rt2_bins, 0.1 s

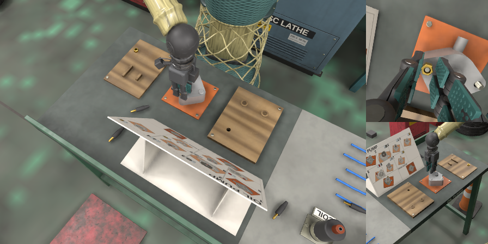R 713 -90 86, 0 0 -100, -98 22 0, 21. Camera 1184 45 824, -43 -12 -89, -27 96 0

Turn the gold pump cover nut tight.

0 127 128 129 128 128 167 207
